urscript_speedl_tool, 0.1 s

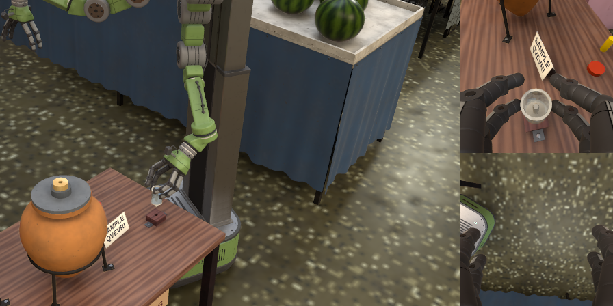R -719 1017 2135, -3 100 -6, -89 0 45, 126, tips 18 -74 147, 18 74 147, -18 74 147, -18 -74 147. L -124 1203 1513, -58 64 -50, -66 0 75, 29, tips 19 23 147, 18 -22 146, -18 -25 147, -18 25 147. Base. Camera 1344, 6 56 82, 99 -10 0

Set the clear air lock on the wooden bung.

speedl(in_tool([0.000, 0.000, 0.000, 0.00, 0.00, 0.00]), a=5) # right
rq_move(0) # right
set_thumb([0.000, 0.000, 0.000]) # right
set_index([0.000, 0.000, 0.000]) # right
set_middle([0.000, 0.000, 0.000]) # right
set_ring([0.000, 0.000, 0.000]) # right
speedl(in_tool([0.021, -0.015, 0.009, 0.00, 0.00, 0.00]), a=5) # left
rq_move(195) # left
set_thumb([0.000, 0.000, 0.000]) # left
set_index([0.000, 0.000, 0.000]) # left
set_middle([0.000, 0.001, -0.010]) # left
set_ring([0.000, -0.013, -0.011]) # left
set_base([0.000, 0.000, 0.00])
